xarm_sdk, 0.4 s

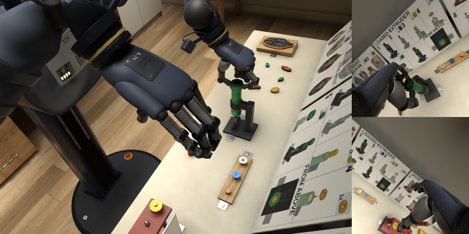R 578 -188 1195, 0 0 -100, 100 0 0, 96, tips 15 -12 123, 21 106 124, 4 106 125, -13 107 122, -28 104 102. L 563 146 988, 0 1 -100, -100 4 0, 18, tips 17 -23 107, 17 -69 108, 7 -44 64, -10 -41 57, -21 -41 52. Camera 736 -403 1489, -41 56 -72, 88 45 -15
right.set_servo_cartesian([577.8, -187.9, 1194.6, -180.0, 0.0, 90.0])
right.set_gripper_position(850)
right.move_thumb(14.9, -12.0, 123.1)
right.move_index(21.1, 105.6, 124.2)
right.move_middle(3.9, 106.3, 125.3)
right.move_ring(-12.6, 106.7, 121.6)
right.move_little(-28.2, 104.4, 102.2)
left.set_servo_cartesian([563.3, 145.8, 987.7, 179.8, 0.3, -92.1])
left.set_gripper_position(163)
left.move_thumb(17.4, -23.1, 106.7)
left.move_index(17.0, -68.7, 107.8)
left.move_middle(6.7, -44.2, 63.8)
left.move_ring(-9.9, -40.8, 57.3)
left.move_little(-21.5, -40.7, 52.0)

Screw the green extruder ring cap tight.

right.set_servo_cartesian([578.1, -188.2, 1194.0, -179.9, 0.0, 90.0])
left.set_servo_cartesian([565.5, 145.1, 987.6, 179.8, -0.1, -128.5])
left.set_gripper_position(34)
left.move_thumb(17.2, -35.0, 102.4)
left.move_index(19.1, -55.4, 102.2)
left.move_middle(6.7, -45.2, 62.5)
left.move_ring(-10.2, -42.1, 56.0)
left.move_little(-21.4, -41.6, 51.1)
